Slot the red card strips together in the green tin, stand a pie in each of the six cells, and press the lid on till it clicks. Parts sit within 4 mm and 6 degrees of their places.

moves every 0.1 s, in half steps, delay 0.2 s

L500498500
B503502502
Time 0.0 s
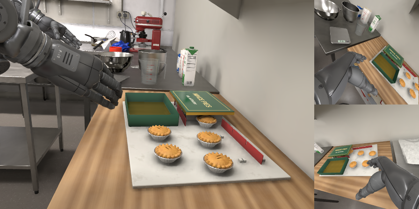C519 R468533370494566575599511499096t515488623i521606624m504606625r487607622l472604602e409556294 L411524506568554450459471414096t515512623i521394624m504394625r487393622l472396602e321554521

R500498500 B511508506
B523515511
B534523516
B542529521
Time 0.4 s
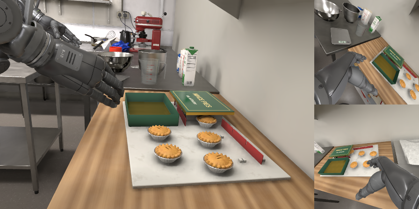C519 R470533373493565575599510500096t515488623i521606624m504606625r487607622l472604602e411556296 L411523509569554451460472413096t515512623i521394624m504394625r487393622l472396602e321554522

B547534524
B551536526
B552537526
B549535525
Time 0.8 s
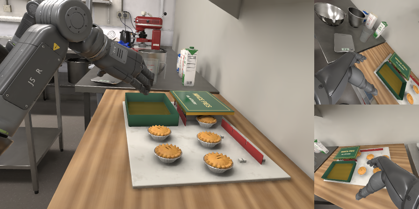C519 R485533401488566574599511507096t515488623i521606624m504606625r487607622l472604602e429556317 L418524533571554455465471411096t515512623i521394624m504394625r487393622l472396602e326554537

B544531522
B537526519
B528519514
B517512509
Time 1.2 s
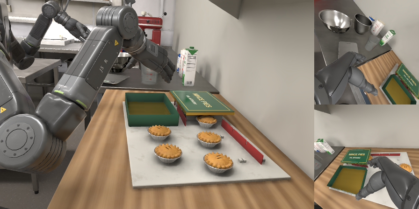C519 R498533430483566573599511513096t515488623i521606624m504606625r487607622l472604602e449556345 L422525557574554459471471409096t515512623i521394624m504394625r487393622l472396602e330554557

hold
hold
hold
hold
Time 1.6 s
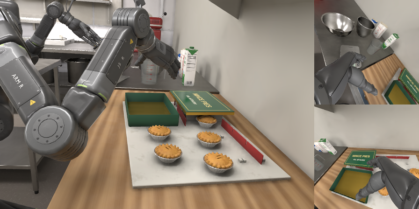C519 R502533442481566573598511516096t515488623i521606624m504606625r487607622l472604602e456556356 L423525567575553462474471408096t515512623i521394624m504394625r487393622l472396602e331554565

hold
hold
hold
hold
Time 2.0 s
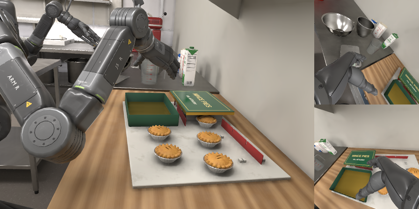C519 R502533441481566573598511516096t515488623i521606624m504606625r487607622l472604602e456556356 L422524566575554462474471408096t515512623i521394624m504394625r487393622l472396602e331554565

hold
hold
Rr500498500
Ri501500500m501500500r500475500l501490505
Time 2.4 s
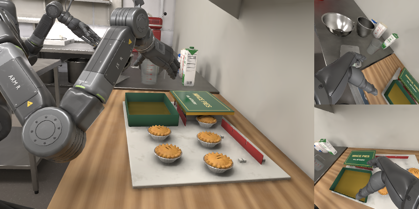C519 R502533442481566573598511516096t515488623i521606624m504606625r487607622l472604602e456556356 L422524566575553462474471408096t515512623i521394624m504394625r487393622l472396602e331554565

Ri502500500m502500500r501445484l504460505
Ri502500500r502442458l507438483
Rr502464448l506450456
Rr501489463l503478457
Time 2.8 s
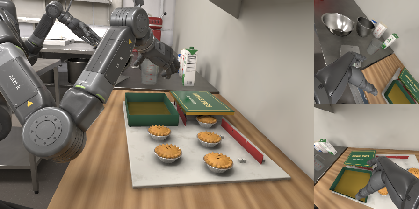C519 R502533442481566573598511516096t515488623i523605624m505606625r488562613l475575609e456556356 L422524566575553462474471408096t515512623i521394624m504394625r487393622l472396602e331554565

Rr501499485l500499478
Rl500500494
Rr500500499l501500498
R507500501499502499500l501500498
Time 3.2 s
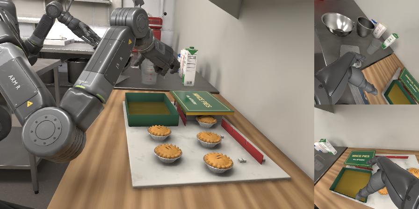C519 R502533442481566573598511516096t515488623i523606624m506606625r490540567l478539563e456556356 L422524566575553462474471408096t515512623i521394624m504394625r487393622l472396602e331554565

R523504505498506496500e504494498
R543510506495512490500l500500498e507488495
R563516505492518485500e510480492
R581522503489522476500e511476491
R592526500486522471500e512472489
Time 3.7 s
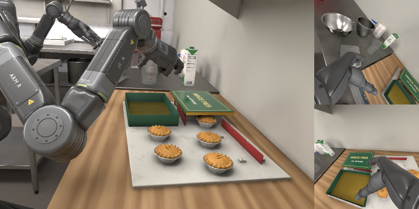C519 R507534442486568572599508512096t515488623i523606624m506606625r490540566l479539561e457554356 L422524566575553462474471408096t515512623i521394624m504394625r487393622l472396602e331554565

R597528494481522464500e514468488
R600530485477520457500e511464485
R595530478472516453500e509464484
R586530473469512453500e506464484
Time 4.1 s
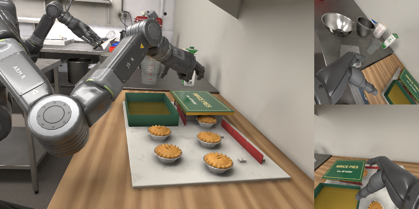C519 R526540442511575565599488497096t515488623i523606624m506606625r490540566l479539560e460548354 L422524566575554462474471408096t515512623i521394624m504394625r487393622l472396602e331554565

R575530468467506453500e505468486
R562528467465500458500e502468483
R548528471467496465500e501472484
R535524473470494470500e501476487
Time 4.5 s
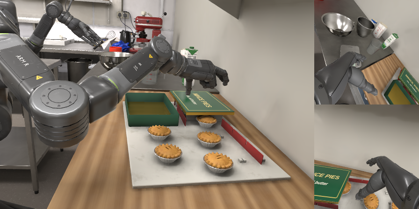C519 R545547436541579546589456495096t515488623i523606624m506606625r490540566l479539560e461541351 L423524566575554462474471408096t515512623i521394624m504394625r487393622l472396602e331554565

R524522479475494477500e499482489
R513516485484494485500e498490493
R507506493491498492500e498494496
hold
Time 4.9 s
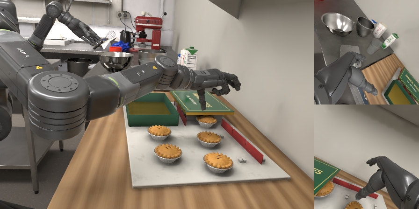C519 R554552430557576531578438510096t515488623i523606624m506606625r490540566l479539560e461536348 L423524566575554462474471408096t515512623i521394624m504394625r487393622l472396602e331554565

R500498500
hold
hold
hold
hold
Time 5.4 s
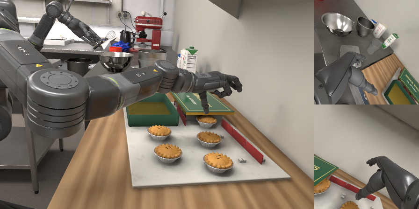C519 R555553428559575528575436514096t515488623i523606624m506606625r490540566l479539560e461535348 L423524566575554462474471408096t515512623i521394624m504394625r487393622l472396602e331554565

hold
R499498501
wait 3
R510506501498498509500t500504501i500493501m500496500
R521514503495498520500t500510501i500487501m500490500
R531522504494500530500t500511501i500486501m500488500
R536524505495500533500t500513500i501489500m500488500
